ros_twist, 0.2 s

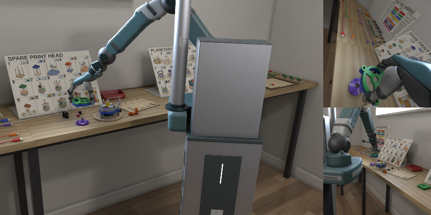R 155 586 104, 0 0 -100, 19 98 0, 79, tips 16 0 125, 24 94 126, 7 94 125. Base. Camera -1191 221 558, 94 1 -33, 2 -100 4

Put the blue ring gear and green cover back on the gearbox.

twist: {linear: {x: 0.139, y: -0.164, z: 0.046}, angular: {x: 0.04, y: 0.00, z: -0.29}}
gripper: {position: 0.064}
thumb: {thumb_x: 0.000, thumb_y: 0.000, thumb_z: 0.000}
index: {index_x: 0.000, index_y: 0.000, index_z: 0.000}
middle: {middle_x: 0.000, middle_y: 0.000, middle_z: 0.000}
cmd_vel: {linear: {x: 0.000, y: 0.000}, angular: {z: 0.00}}
